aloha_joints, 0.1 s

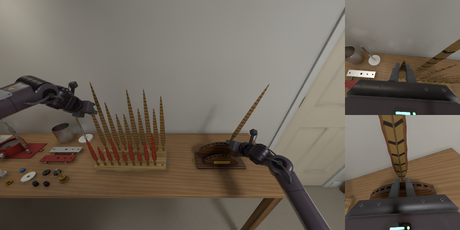R joints 16 33 -1 90 -35 -31 -119, 688 -331 130, 86 14 -49, 0 -96 -27, 15. L joints 120 55 -120 73 -47 3 111, 723 420 310, 71 0 -71, 0 -100 0, 16. Torso joints 697. Base. Head 0 31. Camera 146 0 650, 85 0 -53, 0 -100 0
[2.101, 0.968, -2.095, 1.274, -0.820, 0.057, 1.941, 0.15, 0.287, 0.584, -0.024, 1.563, -0.606, -0.538, -2.082, 0.14, 0.697, 0.000, 0.000, 0.000, -0.001, 0.549]

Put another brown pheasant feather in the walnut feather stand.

[2.119, 0.965, -2.087, 1.268, -0.844, 0.064, 1.937, 0.11, 0.243, 0.584, 0.014, 1.616, -0.625, -0.550, -2.070, 0.14, 0.697, 0.000, 0.000, -0.001, -0.001, 0.549]
